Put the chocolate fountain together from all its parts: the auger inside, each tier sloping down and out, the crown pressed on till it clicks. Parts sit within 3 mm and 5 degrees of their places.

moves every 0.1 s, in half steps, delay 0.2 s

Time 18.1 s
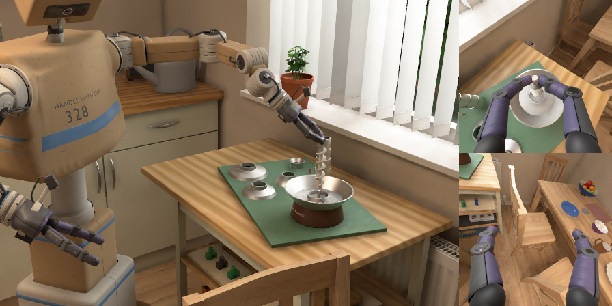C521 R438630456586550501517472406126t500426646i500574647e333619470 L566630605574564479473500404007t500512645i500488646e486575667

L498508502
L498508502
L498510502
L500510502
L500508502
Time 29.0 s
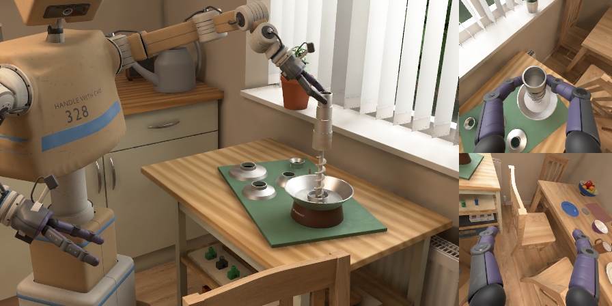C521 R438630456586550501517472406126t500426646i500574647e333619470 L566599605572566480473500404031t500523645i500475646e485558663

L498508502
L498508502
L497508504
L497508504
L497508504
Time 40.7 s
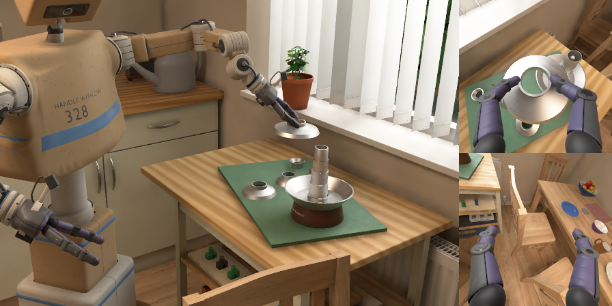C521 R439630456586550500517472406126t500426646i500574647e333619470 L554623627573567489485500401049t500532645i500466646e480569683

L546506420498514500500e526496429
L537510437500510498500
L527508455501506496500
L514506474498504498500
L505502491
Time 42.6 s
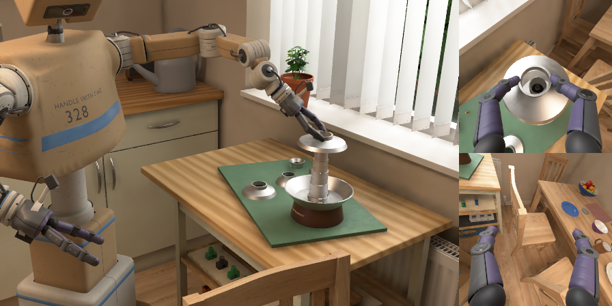C521 R438630456586550501517472406126t500426646i500574647e333619470 L567627605572566481473501404049t500532645i500466646e487571665

L497576504
L497572504
L496556501
L496532501
L498514502
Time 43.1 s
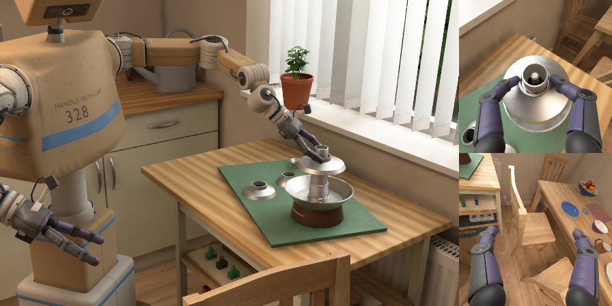C521 R439630456586550501517472406126t500426646i500574647e333619470 L567645605573566481473501404049t500532645i500467646e487581664

hold
hold
L497496504
hold
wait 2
L498498502
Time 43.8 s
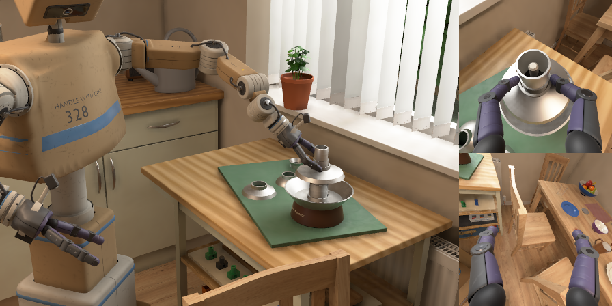C521 R438630456586550501517472406126t500426646i500574647e333619470 L567648605573565481473501404049t500532645i500467646e487582664

L498502500502500500500
L498506500
L498508502
L498508502
L498508502
L498508502
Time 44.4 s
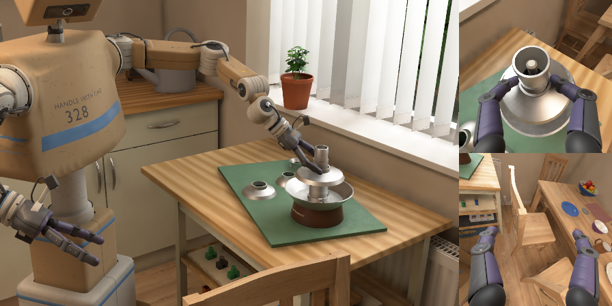C521 R438630456586550501517472406126t500426646i500574647e333619470 L567651605573566481473502404049t500532645i500467646e487583663

L498506502
L498506502
L498508502
L498508502
L497506504
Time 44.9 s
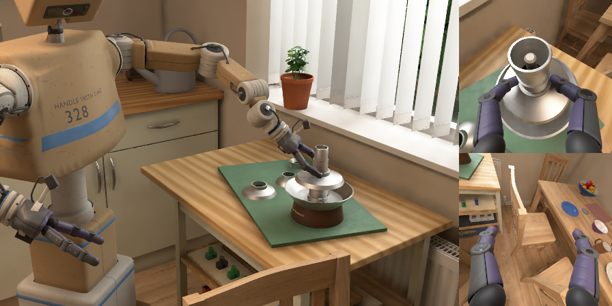C521 R438630456586550501517472406126t500426646i500574647e333619470 L567654605573566481473502404049t500532645i500467646e487585662

L497508504
L500508502
L500506502
L498506502
L498508502
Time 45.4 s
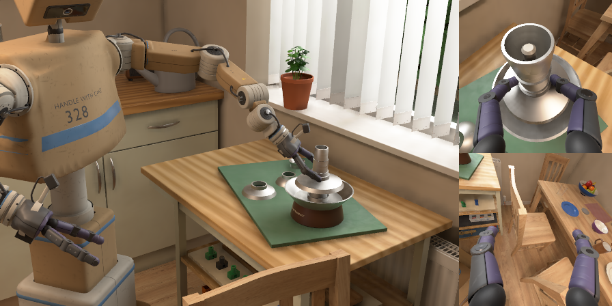C521 R438630456586550501517472406126t500426646i500574647e333619470 L567656605573566481473502404049t500532645i500466646e487586661

L498508502
L497508504
L497506504
L498504502
hold
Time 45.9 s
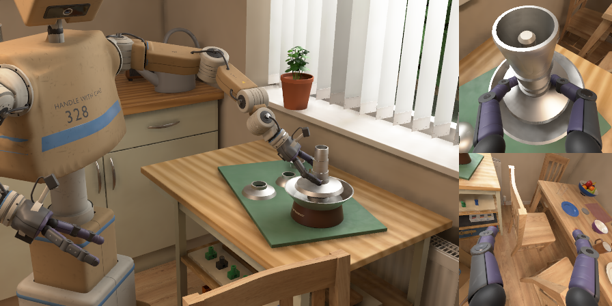C521 R438630456586550501517472406126t500426646i500574647e333619470 L567659605573566481473502404049t500532645i500466646e487588661

hold
Lt500475493i500537487
Lt500491498i500514497
Lt500501500i500499500
L500498502t500503500i500497500
Lt500505500i500496500
Lt500509500i500493500
L498496502i500495500
Lt500504500
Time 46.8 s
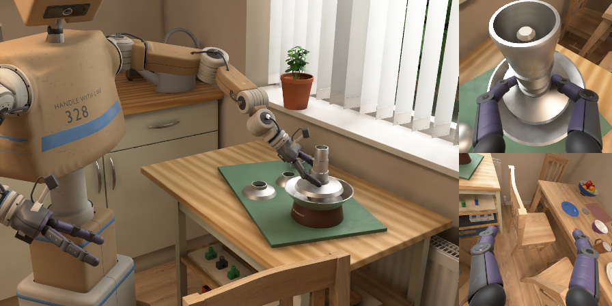C521 R438630456586550501517472406126t500426646i500574647e333619470 L567660605573566481473502404058t500537645i500462646e487588661

Lt500501501
hold
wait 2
L481492507500498500500t500501500i500498501
L459488516500496500500t500499500i500502501
L437488529500492502500i500501500
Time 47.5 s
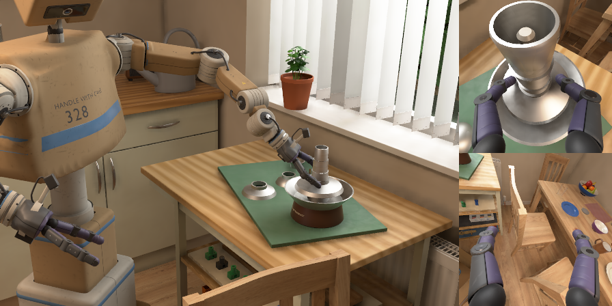C521 R438630456586550501517472406126t500426646i500574647e333619470 L566659605573566481474502404068t500543646i500458646e487588662

L419492541499490504500
L416498551499488506500
L417506559501484508500
L420516565501482508500
L424522568501482508500
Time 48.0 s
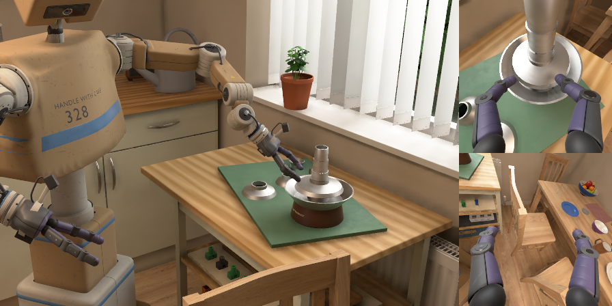C521 R438630456587550501517472406126t500426646i500574647e333619470 L548658614572568487482501402066t500542646i500459647e483586675

L430526569501482508500
L431532571501482508500
L435536572501484508500
L438536570501486508500
L447534563499488506500
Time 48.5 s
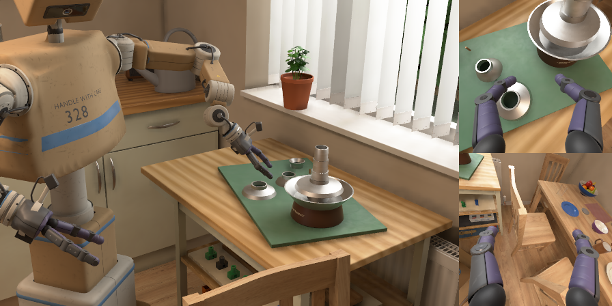C521 R438630456587550501517472406126t500426646i500574647e333619470 L528665632569572498497500400066t500542646i500459646e477589686

L458528553499490504500e477504533
L471522536e483500522
L481512522
L488504512500498500500
hold
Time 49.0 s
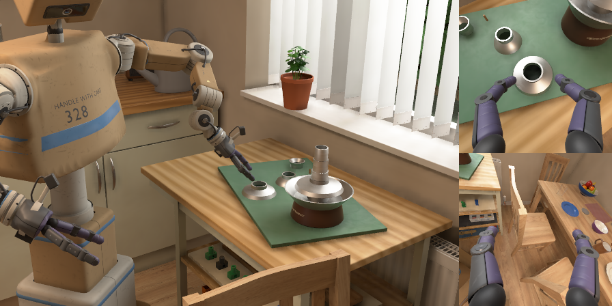C521 R438630456586550501517472406126t500426646i500574647e333619470 L517673645566575503505500400066t500542646i500459646e471590694

hold
hold
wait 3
L500498498
hold
hold
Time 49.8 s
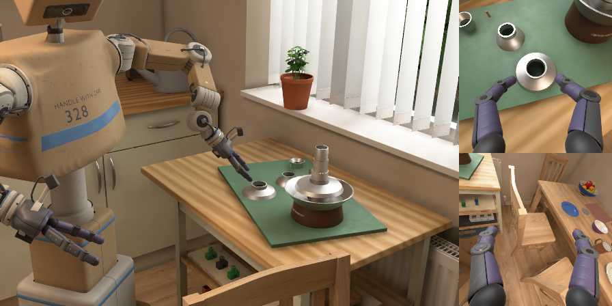C521 R438630456586550501517472406126t500426646i500574647e333619470 L516673646566575504506500400066t500542646i500459646e471591694

hold
L512514504
L526530504
L532536505
L530534504t500495500i500505500
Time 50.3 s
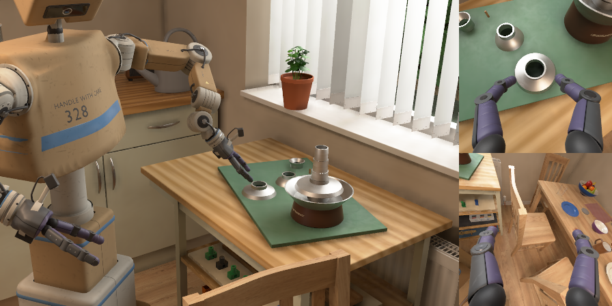C521 R438630456587550501517472406126t500426646i500574647e333619470 L518676646566575504506500400066t500542646i500459646e472592694

L524528503500502500500
L518518503t500495500i500505500
Lt500495500i500505500
L502500502t500495500i500505500
Lt500495500i500505500
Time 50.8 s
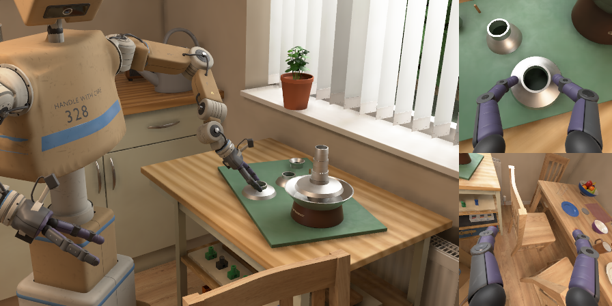C521 R439630456586550501517472406126t500426646i500574647e333619470 L525683647566575504506500400056t500536646i500464647e473594691

Lt500498500i500505500
Lt500500499i500505500
Li500505500
Lt500499500i500505500
Lt500500501i500505500
Li500506500
hold
Lt500503499i500493499
Lt500508499i500487499
Li500486499
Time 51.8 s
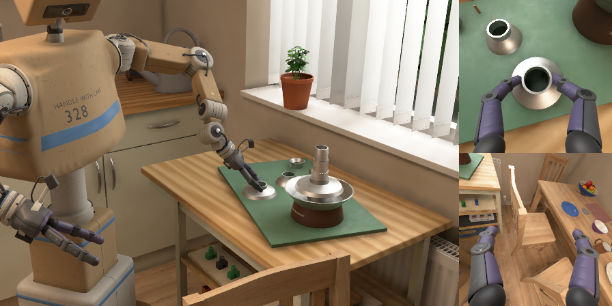C521 R438630456586550501517472406126t500426646i500574647e333619470 L525683647566575504506500400050t500536647i500469647e473594692

Lt500504500i500493500
L496496499i500499500
L486484500t500499500i500502500
L474470500
L465460501
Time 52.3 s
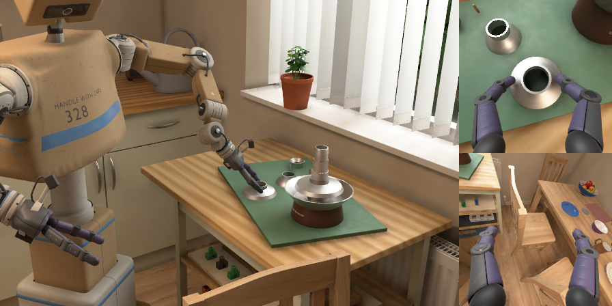C521 R439630456586550501517472406126t500426646i500574647e333619470 L524682646566575504505500400068t500543646i500457646e472594692

L464458499
L472466500
L480476501
L490488501
hold
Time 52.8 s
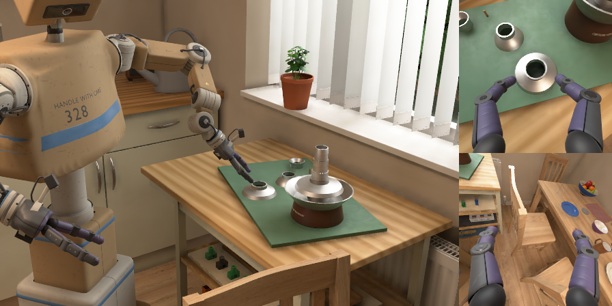C521 R438630456586550501517472406126t500426646i500574647e333619470 L516674646566575503505500400067t500542646i500458646e471591695

hold
hold
hold
L512514502
L526530502
L532536503
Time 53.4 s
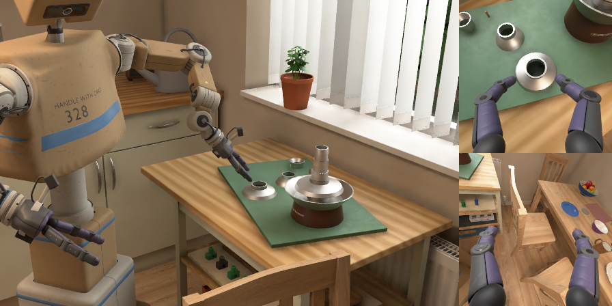C521 R438630456586550501517472406126t500426646i500574647e333619470 L516673646566575504505500400067t500542646i500458646e471591695

L532534503t500495500i500505500
L526526502
L518518503t500495500i500505500
L508508503t500495500i500505500
Lt500495500i500505500
